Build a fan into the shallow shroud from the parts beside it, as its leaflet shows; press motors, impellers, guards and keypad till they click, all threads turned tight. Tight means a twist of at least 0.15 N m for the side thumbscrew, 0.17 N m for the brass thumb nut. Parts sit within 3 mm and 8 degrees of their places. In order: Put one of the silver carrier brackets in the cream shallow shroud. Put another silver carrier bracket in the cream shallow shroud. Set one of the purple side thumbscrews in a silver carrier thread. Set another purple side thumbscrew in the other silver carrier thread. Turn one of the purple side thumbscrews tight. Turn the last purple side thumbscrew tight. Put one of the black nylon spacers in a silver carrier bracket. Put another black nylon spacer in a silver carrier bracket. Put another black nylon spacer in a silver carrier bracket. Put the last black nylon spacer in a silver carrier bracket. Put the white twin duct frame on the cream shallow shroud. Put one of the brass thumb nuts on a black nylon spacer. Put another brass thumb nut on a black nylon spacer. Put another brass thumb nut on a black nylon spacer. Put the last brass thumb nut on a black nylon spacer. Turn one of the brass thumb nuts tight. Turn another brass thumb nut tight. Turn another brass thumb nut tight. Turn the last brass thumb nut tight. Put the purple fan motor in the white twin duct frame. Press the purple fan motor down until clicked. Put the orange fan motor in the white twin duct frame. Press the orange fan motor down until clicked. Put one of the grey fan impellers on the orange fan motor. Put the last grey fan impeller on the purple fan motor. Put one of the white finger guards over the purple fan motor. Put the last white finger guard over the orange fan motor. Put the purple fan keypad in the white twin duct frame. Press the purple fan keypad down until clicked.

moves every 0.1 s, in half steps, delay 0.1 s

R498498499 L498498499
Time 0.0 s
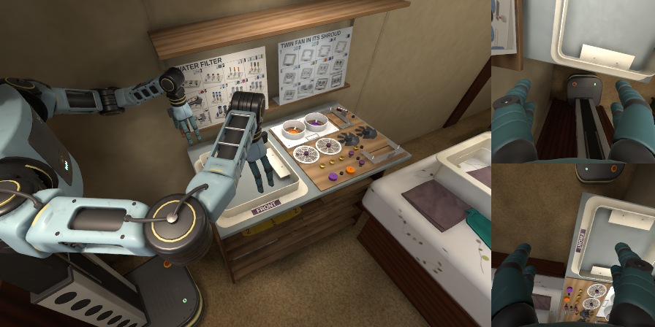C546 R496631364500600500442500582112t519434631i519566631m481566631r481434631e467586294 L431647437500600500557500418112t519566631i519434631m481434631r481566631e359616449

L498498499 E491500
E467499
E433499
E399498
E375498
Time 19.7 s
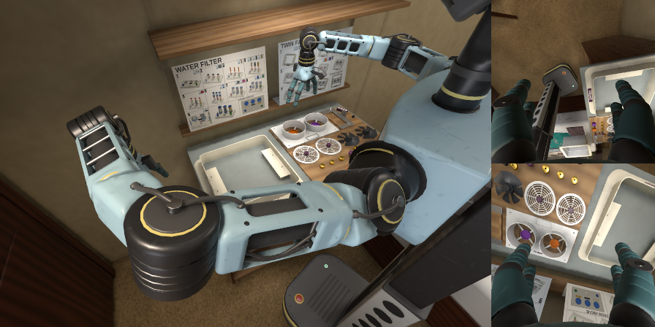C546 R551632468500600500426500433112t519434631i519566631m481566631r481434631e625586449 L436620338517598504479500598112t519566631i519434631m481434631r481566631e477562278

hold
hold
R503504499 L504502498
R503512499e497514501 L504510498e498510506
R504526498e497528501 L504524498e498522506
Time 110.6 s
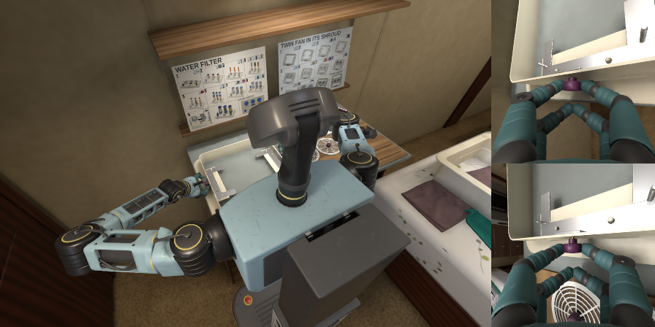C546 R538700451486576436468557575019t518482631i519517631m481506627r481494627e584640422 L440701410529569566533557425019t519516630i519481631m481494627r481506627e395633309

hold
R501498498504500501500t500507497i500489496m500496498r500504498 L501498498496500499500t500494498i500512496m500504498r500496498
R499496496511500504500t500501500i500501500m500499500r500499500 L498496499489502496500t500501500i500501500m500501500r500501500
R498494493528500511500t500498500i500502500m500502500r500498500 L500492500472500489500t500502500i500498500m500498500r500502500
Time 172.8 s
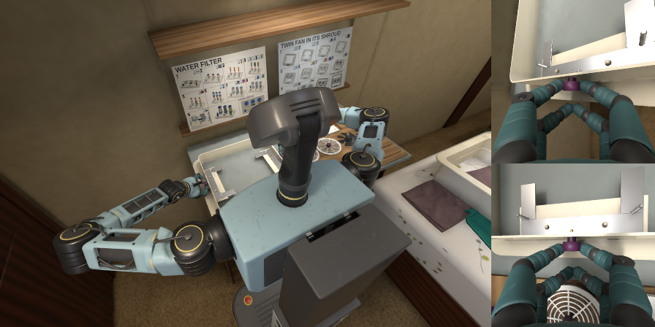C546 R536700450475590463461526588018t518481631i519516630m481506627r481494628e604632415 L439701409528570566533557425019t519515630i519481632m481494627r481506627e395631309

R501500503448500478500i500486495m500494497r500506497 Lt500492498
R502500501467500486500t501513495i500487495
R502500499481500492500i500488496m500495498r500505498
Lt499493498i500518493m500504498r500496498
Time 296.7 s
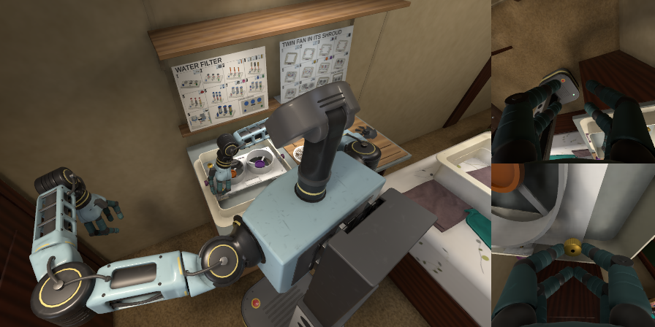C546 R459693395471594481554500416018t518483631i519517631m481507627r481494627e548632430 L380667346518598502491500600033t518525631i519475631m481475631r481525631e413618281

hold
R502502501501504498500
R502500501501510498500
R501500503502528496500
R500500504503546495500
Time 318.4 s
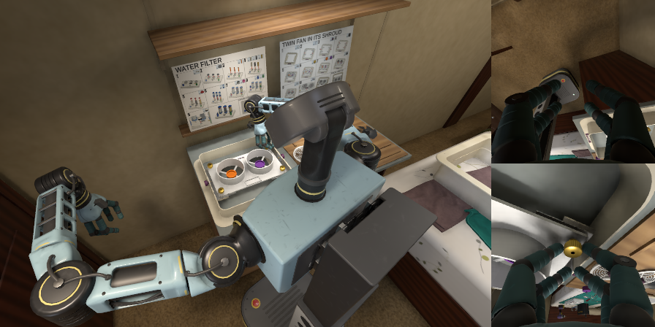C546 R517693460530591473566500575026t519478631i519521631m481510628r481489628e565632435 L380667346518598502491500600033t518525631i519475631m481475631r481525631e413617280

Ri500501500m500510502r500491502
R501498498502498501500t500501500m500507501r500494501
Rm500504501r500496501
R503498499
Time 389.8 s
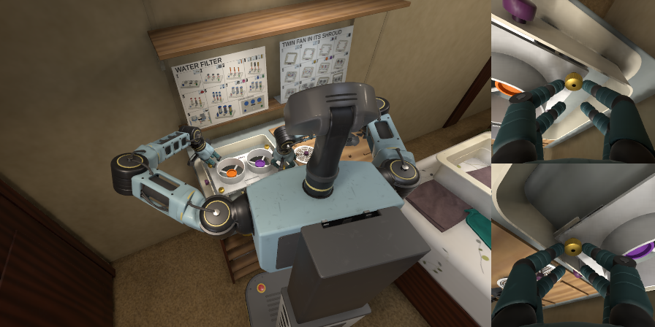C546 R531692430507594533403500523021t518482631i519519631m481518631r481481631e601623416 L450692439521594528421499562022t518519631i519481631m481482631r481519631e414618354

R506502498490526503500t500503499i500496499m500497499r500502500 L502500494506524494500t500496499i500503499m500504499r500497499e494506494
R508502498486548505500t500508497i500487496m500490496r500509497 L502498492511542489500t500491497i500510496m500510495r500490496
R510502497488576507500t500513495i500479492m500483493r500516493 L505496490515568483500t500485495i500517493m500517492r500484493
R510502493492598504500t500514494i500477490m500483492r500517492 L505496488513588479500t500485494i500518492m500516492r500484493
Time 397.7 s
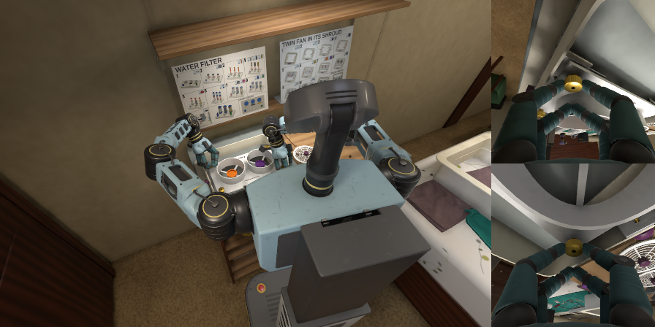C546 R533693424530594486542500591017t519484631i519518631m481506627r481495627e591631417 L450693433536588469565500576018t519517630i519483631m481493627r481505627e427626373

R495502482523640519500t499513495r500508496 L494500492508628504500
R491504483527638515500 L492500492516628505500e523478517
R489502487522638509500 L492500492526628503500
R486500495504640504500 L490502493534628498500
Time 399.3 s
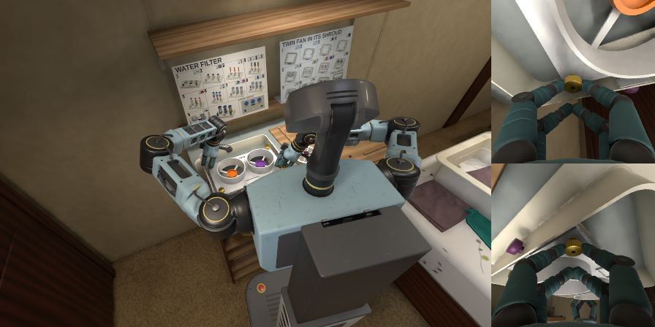C546 R527693427456589511473499404017t518484631i519517631m481506627r481494627e626637406 L443693435465594499503500400017t519517630i519483631m481493627r481505627e427618372

Rt501513495i500481492m500493496
hold
R500498496500500500500r500507497 L504498498500498498500
hold
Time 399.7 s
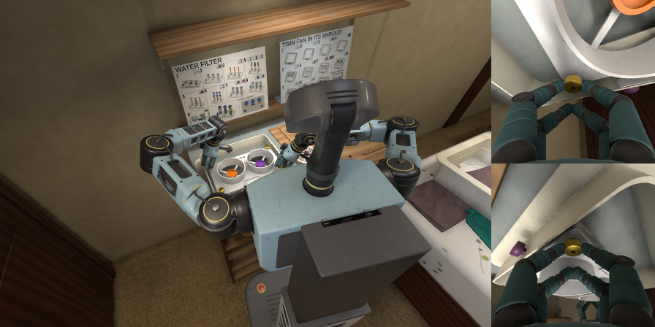C546 R527693427458590513470500405017t519484631i519517631m481506627r481494627e626637407 L443693435465594499503500400017t519517630i519483631m481493627r481505627e427618372

hold
R502486496500496502500t500510496i500485494m500494497r500506497 L504498496500496500500t500490497i500516493m500507497r500493497
R502476494500490502500t500504499i500495498m500498499r500502499 L504496496500490500500t500497499i500506498m500502499r500498499
R502472494502474506500t500499500i500501500m500501500r500499500 L504494494500476498500t500501500i500499500m500499500r500501500
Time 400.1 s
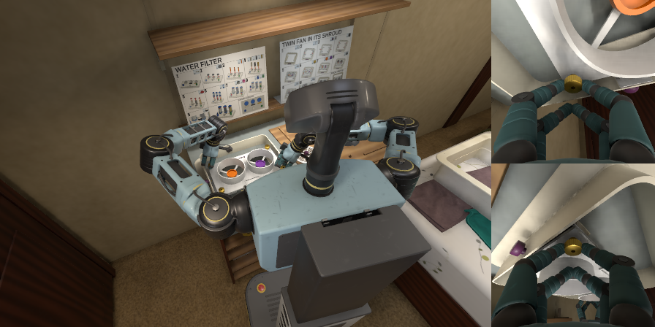C546 R527692427458590512471499404018t519483631i519517631m481506627r481494627e625637407 L443693435465594498504499400018t519517631i519483631m481493627r481505627e427618372

R502474492503454510500t500497500i500503500m500503500r500497500 L504492492502460496500t500503500i500497500m500497500r500503500
R502488492501426510500t500494500i500506500m500505500r500495500 L503488490502438494500t500505500i500495500m500495500r500505500
R500494492502402506500m500511502r500489502 L503488490505418490500t500505500i500495500m500490502r500511502e508500506
R501500490502382496500i500503500m500512503r500488503 L503492488507400486500t500503500m500489503r500512503
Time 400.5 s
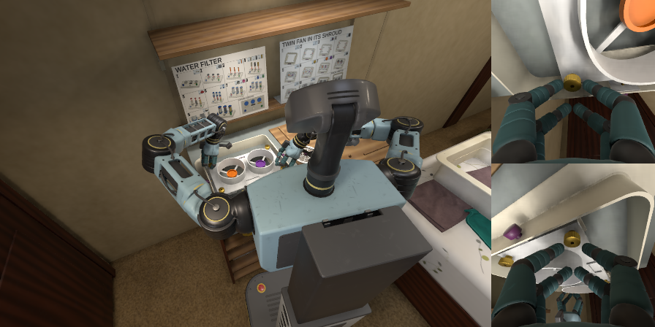C546 R527689426452588500500500400025t519479631i519521631m481510627r481490628e628636405 L444692434469594490529500404027t519521631i519479631m481489628r481509627e428618373

R501502488507370486500t500498500m500510503r500490503 L505496486509390486500i500499500m500491503r500511503
R501506484517362475500t500499500m500506502r500493502 L507496486504386494500m500494502r500508502
R503512482530360469500m500504501 L511492489496384502500m500496501
R507514482542360472500e412472533 L514486495482384509500r500503501
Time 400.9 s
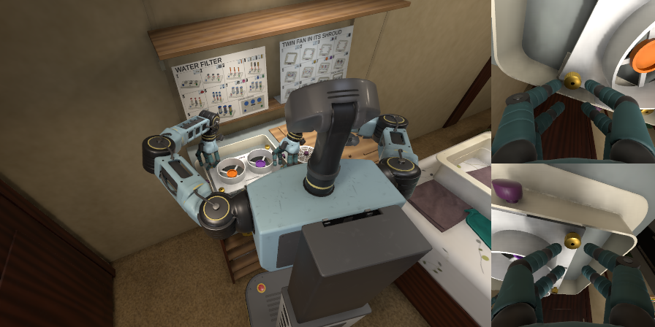C546 R528690423471592474568501427029t519477631i519522631m481521631r481479631e618636410 L445691432485597479580500440031t519523631i519476631m481479631r481521630e428619373

R513512485543362480500 L516480499469384510500
R517506489531362490500 L516484501468384506500
R518500495514360497500 L514488501474384501500
R518496503490360493500 L512496501484384499500
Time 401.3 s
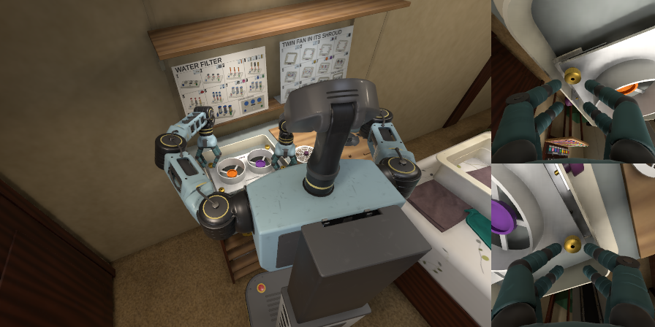C546 R530692421500599483600500500029t519477631i519522631m481523631r481478631e606632415 L448689432502591459600499505031t519523631i519477631m481478631r481523631e435622379

R514496509475360489500 L508498502490386497500
R511498511473362483500 L508498502496386498500e458502468
R507502512481360483500 L508498502500384500500e441492449
R507504512491360489500 L508498502500384500500e435492441
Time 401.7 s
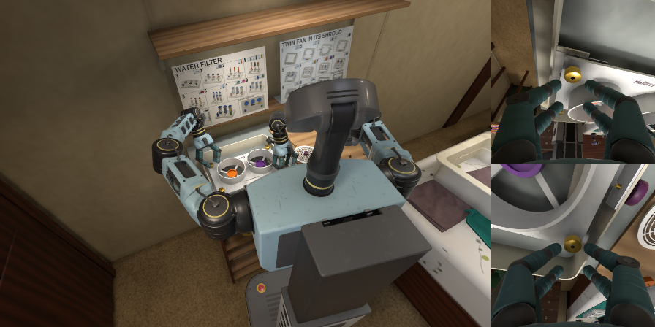C546 R533691423522595480569500573029t519477631i519522631m481523631r481478631e597631416 L450688433530589465575500566031t519523631i519477631m481477631r481523631e432625377

R505504512498360496500 L508500504498382496500e436494431
R505502512500360500500 L506500506498384492500
R503498512500360504500 L504500508500384492500
R501498514497362510500 L504498508502384496500
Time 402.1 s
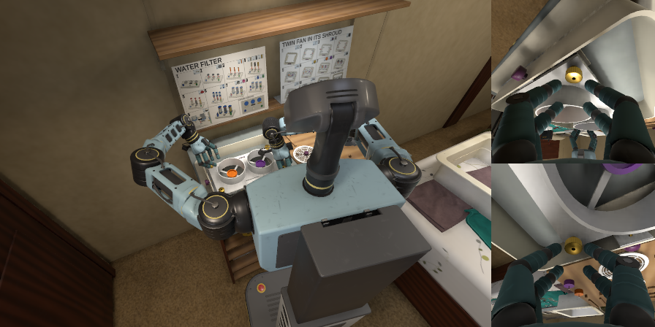C546 R534692426533594502494500600029t519477631i519522631m481523631r481478631e591629417 L451689435547588492517500599031t519523631i519477631m481477631r481523631e421623366

R497498514493362516500 L502498508500384502500
R495500512493368512500 L502500506495388510500
R494500508498376506500 L502500508491396516500e491464474
R494498504506398498500 L502508508489414519500
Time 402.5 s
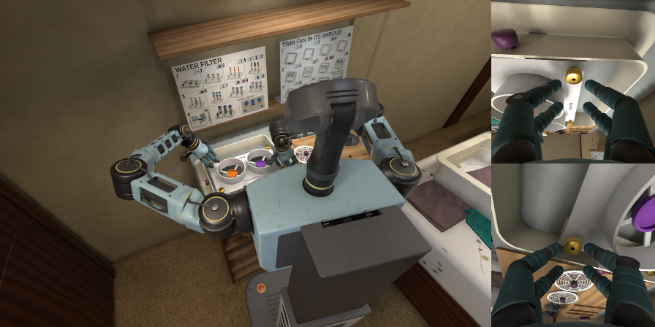C546 R533692429517596520424500565029t519477631i519522631m481523631r481478631e598626416 L451689437540589521452500588031t519523631i519477631m481477631r481523631e413621353

R492498500512420495500t500505500i500496500m500496500r500505500 L502516506487434517500t500495500i500505500m500505500r500495500
R494502498512448495500 L500520504489456511500
R498508498510470497500t500505500m500496500r500505500 L500520502494474508500t500495500i500505500m500505500r500495500
R500510498504490498500t500504500i500496500m500496500r500504500 L500514498498492502500t500498500i500505500m500505500r500495500e502514508
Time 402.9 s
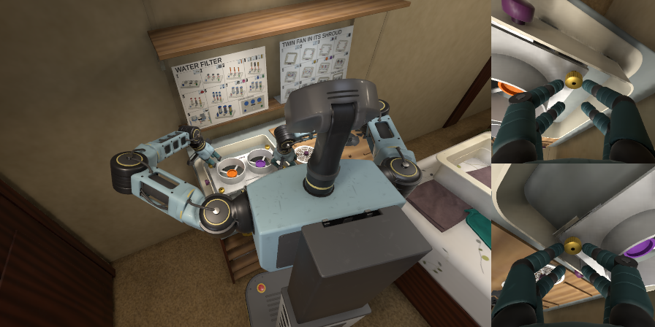C546 R531692429508595531403500526022t519481631i519519631m481520631r481481631e601625416 L450692439522594527423500564023t519519631i519480631m481481631r481519631e414616354

R502506498498506500500t500499500m500496500 L502506496502504500500i500502499m500502499r500498499e496518498
R504504500490526503500t500503499i500496499m500496499r500505498 L502500494506524494500t500494498i500509497m500509497r500491497
R508502500486548505500t500508497i500488496m500489496r500512495 L504498492511542489500t500488495i500516493m500515493r500484493
R512500497488574507500t500514494i500481492m500483492r500518491 L505496490513568483500t500486494i500519492m500517492r500483492
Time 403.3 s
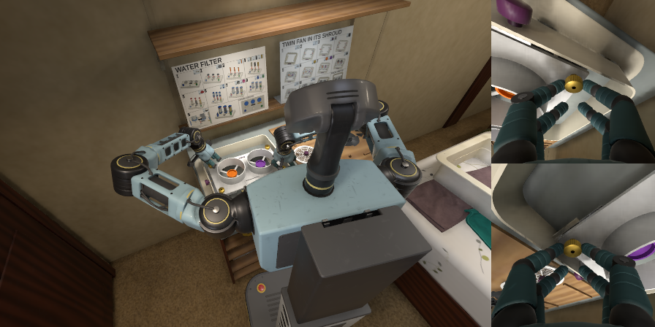C546 R531693429509595529405500531020t519482631i519518631m481515630r481486630e601625416 L450693438524593527426500568019t519518631i519483630m481487629r481513629e414618354

R512500493492598504500t500514495i500481492m500485493r500516493 L505494488513590479500t500485495i500519492m500513494r500487494
R511498489502618496500t500514495i500480492m500490496 L503496486509608480500m500509496
R509496484509630488500m500491496 L505496486505620488500
R507496482509636484500e446510503 L505498486502626498500i500519492
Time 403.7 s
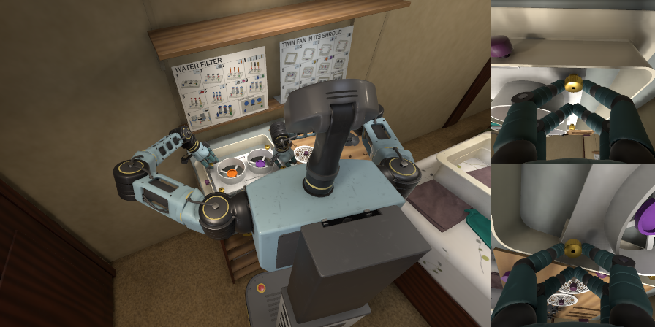C546 R533694428521596517437501577017t519483630i519517630m481507627r481495627e598628416 L451693437546588514470501595018t519517631i519484630m481494627r481506627e414624354

R505498482505638488500e456510502 L503498486502628504500
R503498484500640494500e474514501 L501498486502628506500
R501498484500640498500e494522500 L499498488502628502500e580504588
R499498484502640504500 L497498490500628502500e586502583
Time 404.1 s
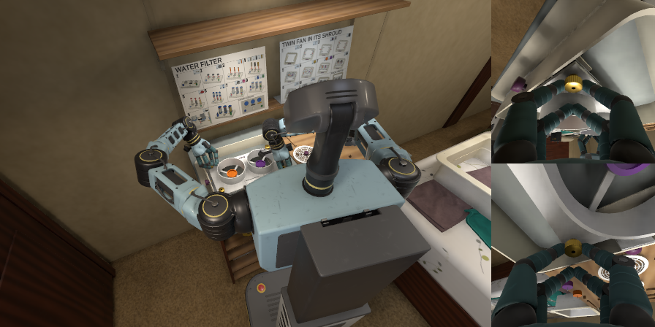C546 R534693425533594495512500599017t519484630i519517631m481507627r481495627e591629417 L451693434542588480542500591018t519517631i519484630m481494627r481506627e422627368

R497500484508640508500 L494498492500628502500e582500570
R495500484519640517500 L494500492504628504500e567500552
R493502484527640519500 L492500492510628505500e541488528
R489502485525638513500 L492500492522628503500
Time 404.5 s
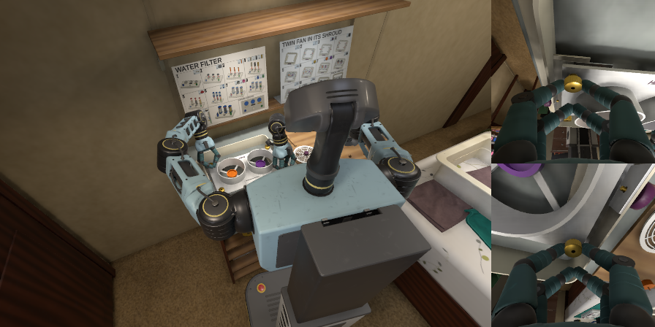C546 R532694423516597480581499559017t519484630i519517631m481507627r481495627e596633416 L449693432518589458592500538017t519516630i519483631m481494627r481506627e435627380

R486500491514638507500 L490502491530628500500
R484498499492640504500 L488502493534628494500
R486494505474640507500 L486502497531628490500
R489492509461640518500 L488500503516628493500
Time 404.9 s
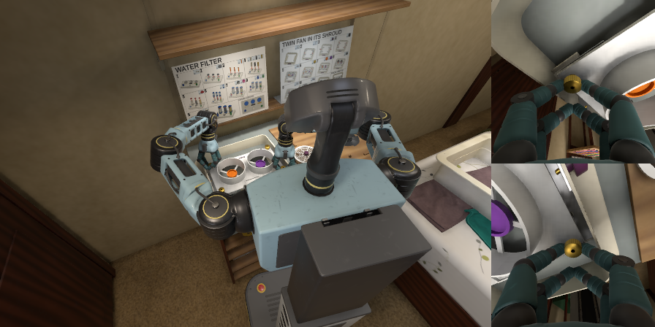C546 R529694422496598481598501482017t519483630i519517631m481507627r481495627e605634415 L446693432490595471594499465017t519516630i519482631m481494627r481506627e432622377

R495492512458638528500 L489498509500626502500
R497492512468638532500 L495498512493620510500
R499494510480638529500 L499498512491612514500t500488495i500521491
R500496508491632518500 L499498510495596512500
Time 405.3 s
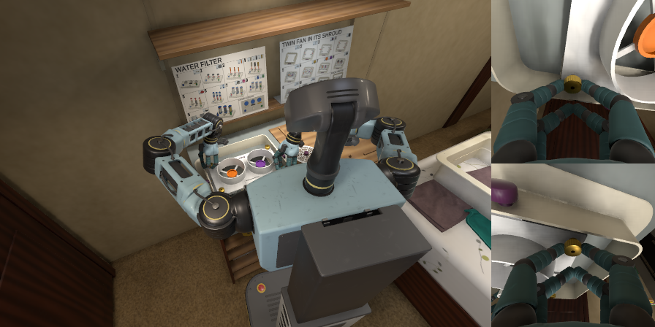C546 R527693424463590477554501416017t519483631i519517631m481507627r481495627e617639410 L444694433473595486546500411017t519516630i519482631m481494627r481506627e428620374

R500496508498624508500e549490475 L502498508498578508500
R500498506498606498500e516486493 L502498504498550504500
R500500504498586492500
R500500502498556492500 L502500500500508500500
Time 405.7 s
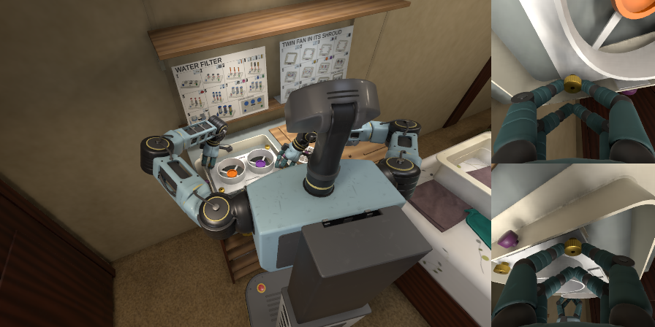C546 R527693426453588506487500401017t519483631i519517631m481507627r481495627e627638405 L444693435465594498505500400018t519516630i519483631m481494627r481506627e427619372

hold
hold
hold
hold
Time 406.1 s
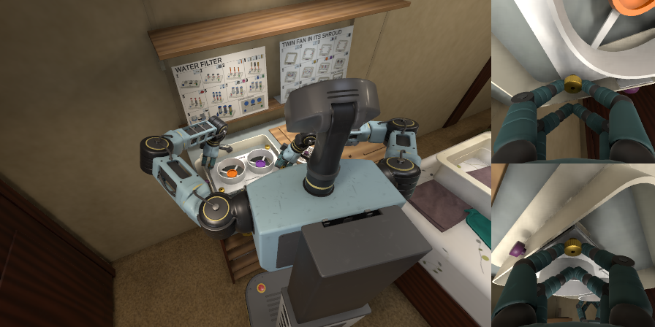C546 R527693427458590514469500405017t519483631i519517631m481507627r481495627e626638406 L444693435465594499503500400018t519516630i519483631m481494627r481506627e427618372

hold
Ri500479491
hold
hold
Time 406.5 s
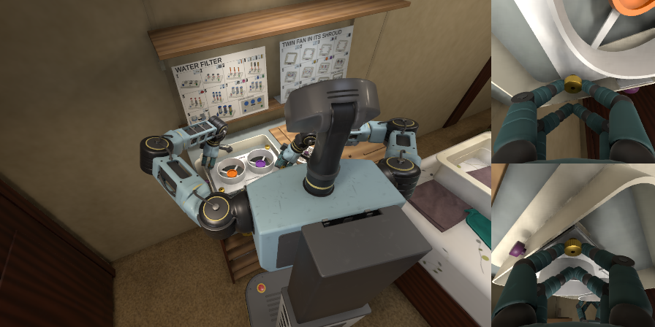C546 R527693427458590513470500405017t519483631i519517631m481507627r481495627e625638406 L444693435465594499503500400018t519516630i519483631m481494627r481506627e427618372

hold
hold
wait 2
L502498498500494500500t500493498i500512496m500505498r500495498
L504496498500490500500t500499500i500501500m500501500r500499500
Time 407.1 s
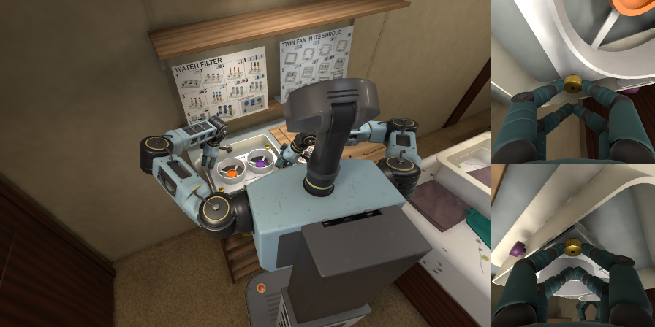C546 R527693427458590513470500405017t519483631i519517631m481507627r481495627e625638406 L444693435465594499503500400018t519517630i519483631m481494627r481506627e427618372

L504494496500474498500t500502500i500498500m500498500r500502500
L502492494500456496500t500504500i500496500m500496500r500504500
L503490490502430492500t500505500i500495500m500491501r500509501
L501488486505408488500t500505500m500489503r500511503
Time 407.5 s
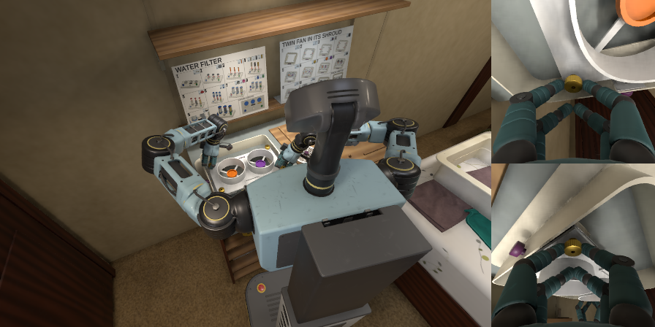C546 R527693427458590513470500405017t519483631i519517631m481507627r481495627e625638406 L444693435467594493519500402024t518520631i519480631m481491627r481509627e428619373

L505490484509390486500t500502500i500498500m500489503r500511503
L507494484509380488500m500492502r500508502e498506498
L513494487500376498500
L514492491488374507500m500497501r500503501
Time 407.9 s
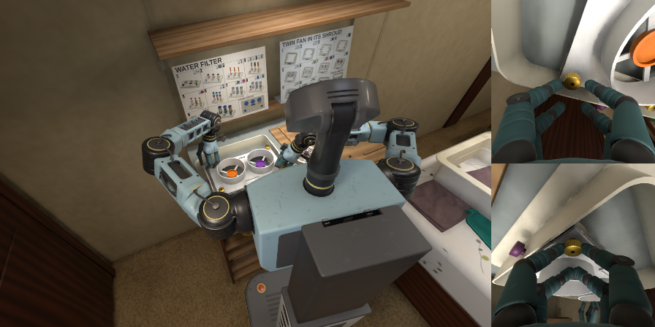C546 R527693427458590513470500405017t519483631i519517631m481507627r481495627e625638406 L445692432482597481573500432030t518523631i519477631m481480630r481520630e428620373

L516484497473374511500m500498501r500502501
L516482501466374508500
L514484503470374502500
L512490503478374499500
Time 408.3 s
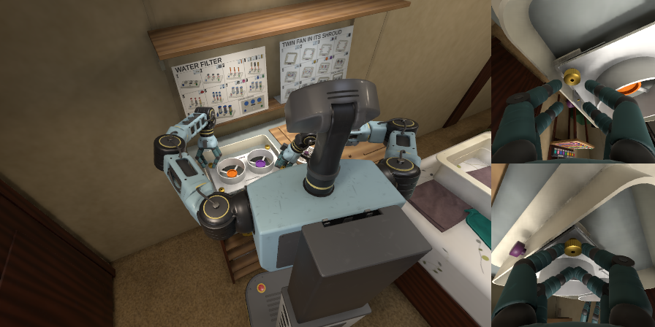C546 R527693427458590513470500405017t519483631i519517631m481507627r481495627e625638406 L448689432501592460600499500030t518523631i519477631m481478631r481523631e434623379

L510496503488374497500
Re500500500 L508498502494374498500e450504461
L508500502500372500500e433492442
L508500504502372500500
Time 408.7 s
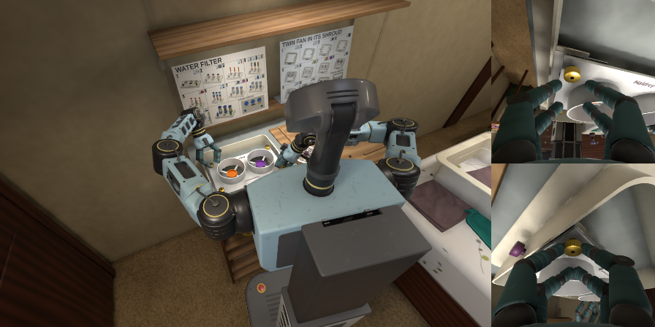C546 R527693427458590513470500405017t519483631i519517631m481507627r481495627e626638406 L450689433531588465574501567030t518523631i519477631m481477631r481523631e432626377

L506500504500372496500
L504500506500372492500
L502498508500372492500
L502498508500374498500
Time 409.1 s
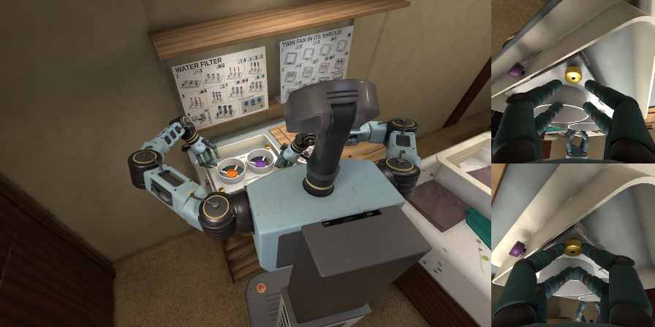C546 R527693427458590513470500405017t519483631i519517631m481507627r481495627e626638406 L451689435548588496508500600030t518523631i519477631m481477631r481523631e420624364

L502498508498380508500
L502502508493388516500
L502508508489406519500e500468494
L502516506487426517500t500495500i500505500m500505500r500495500e511470517
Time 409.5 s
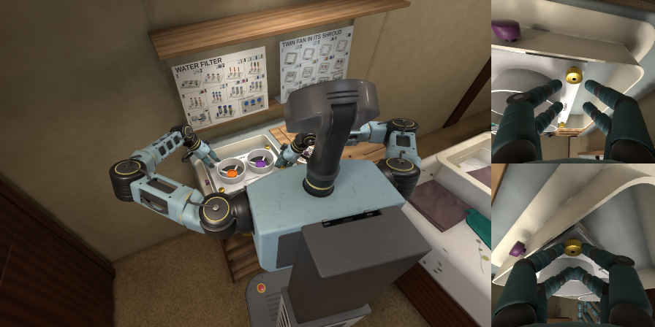C546 R527693427458590513470500405017t519483631i519517631m481507627r481495627e626638406 L451689437535590524443500582030t518523631i519477631m481477631r481523631e413622352

L500520504489452513500
L500520502494472508500t500495500m500505500r500495500
L500514498498490502500t500501500i500505500m500505500r500495500
L500506496502504498500t500497499i500504499m500505499r500495499
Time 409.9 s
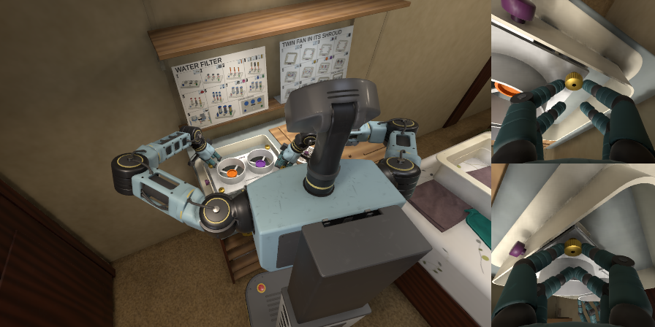C546 R527693427458590513470500405017t519483631i519517631m481507627r481495627e625638406 L450693439521594527422500563022t518519631i519482631m481482631r481518631e414618354

L502500494506522494500t500491497i500512496m500511496r500489496
L502496494511542489500t500486495i500518492m500517492r500483492
L503496490513568483500t500486495i500518492
L503494488513590479500t500485495i500519492m500511495r500489495
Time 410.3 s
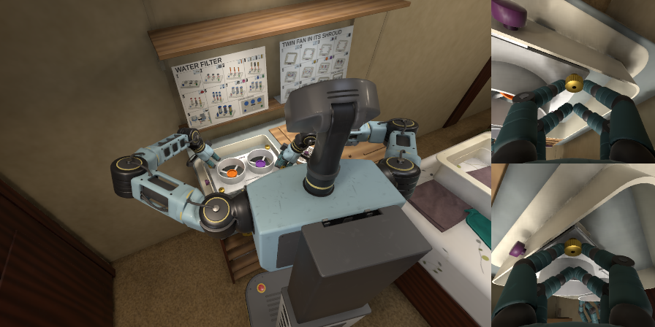C546 R527693427458590513470500405017t519483631i519517631m481507627r481495627e625638406 L451693438529592527432500573018t519518630i519484630m481494627r481506627e414620353

L503494486509608480500
L503496486505620488500
L503498486502626498500i500520491
L503498486504628504500
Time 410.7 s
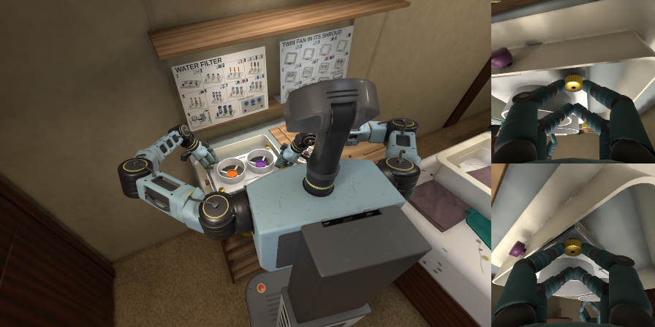C546 R527693427458590513469500405017t519483631i519517631m481507627r481495627e626638406 L451693436548587505488501599018t519517631i519484631m481494627r481506627e415625357

L501498488504628506500e571508592
L499498488502628502500e580504588
L495498490500628502500
L494498492502628502500
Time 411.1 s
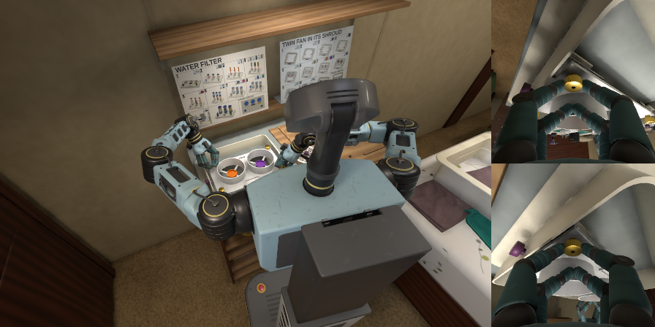C546 R527693427458590513470500405017t519483631i519517631m481507627r481495627e625638406 L451693433539588473558500581017t519517630i519484631m481494627r481506627e425627371

Rt500513496i500479490 L492500492506628504500
L492500494512628505500
L490500493520628505500
L490502493530630502500
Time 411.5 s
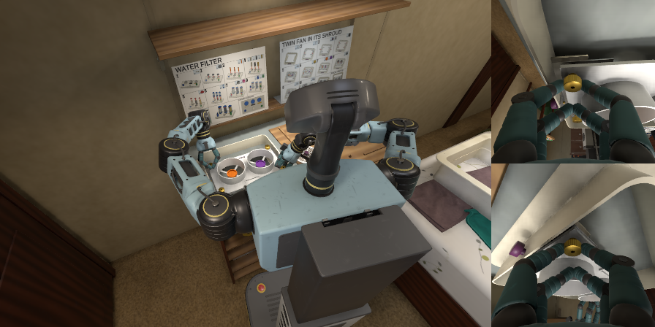C546 R527693427458590513470500405017t519483631i519516630m481507627r481495627e625638406 L448693432510590457598499521017t519516630i519483631m481494627r481506627e435627380

L488502495534630494500e456464464
L486502499533630490500
L488500505516630493500
L491500510502628500500
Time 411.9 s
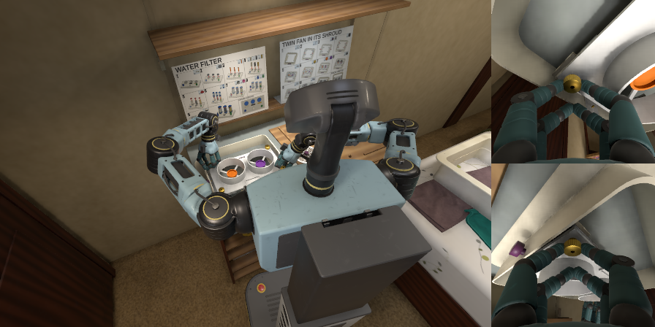C546 R527693427458590514470500405017t519483631i519516630m481507627r481495627e626638406 L445694432486596476586499449017t519516630i519482631m481494627r481506627e430622375

L495498514493622510500
L499498514493614514500
L501498512497598512500
L503498510500580508500
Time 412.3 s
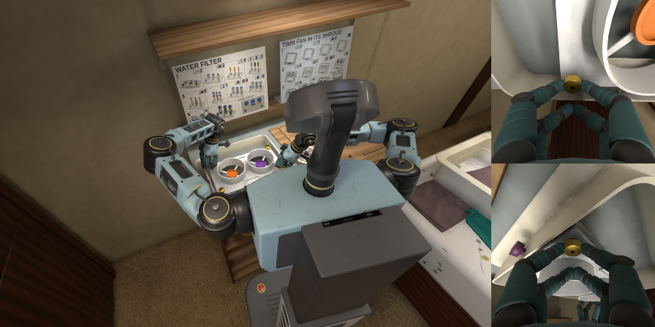C546 R527693427458590514469500405017t519483631i519516630m481507627r481495627e625638406 L444694434469595489533499406017t518516630i519482631m481494627r481506627e428620374

L504498506500552504500t500489496i500523490
hold
L504498500500510500500
hold
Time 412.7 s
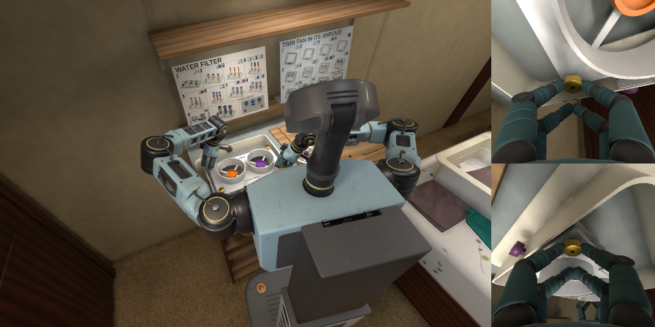C546 R527693427458590513469500405017t519483631i519516630m481507627r481495627e625638406 L443694435465594497504499400017t518516631i519483631m481494627r481506627e427619373

hold
hold
L504496498502498498500t500494498i500512496m500505498r500495498
L504494498502492498500t500501500i500501500m500499500r500499500
L504490496502474498500t500502500i500498500m500498500r500502500
